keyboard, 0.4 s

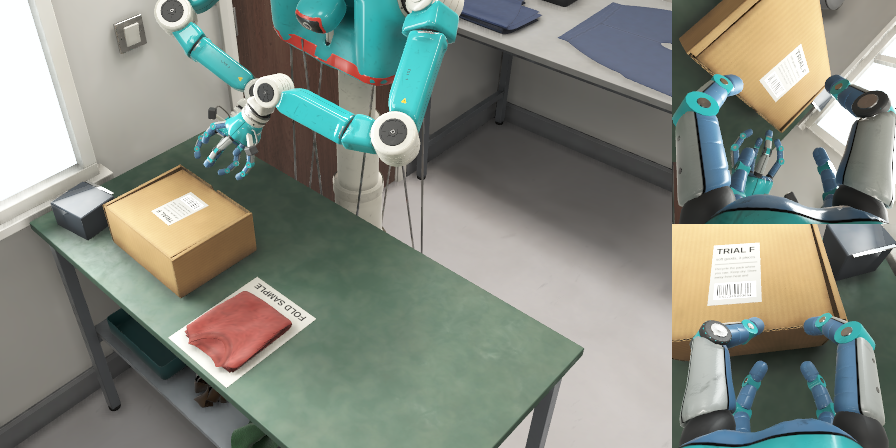R -349 1108 1564, -61 63 -48, -8 55 83, 55, tips 0 -34 123, 34 0 123, 0 35 123, -34 0 123. L -286 995 1425, -61 79 -1, -43 -34 -84, 100, tips 0 57 123, 57 0 123, 0 -57 123, -56 0 123. Base. Camera 1257, -2 64 76, 100 3 0

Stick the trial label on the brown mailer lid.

R> d27 f39 s12 k1 q5 j1 x1 L> d49 r43 s17 i3 q13 l5
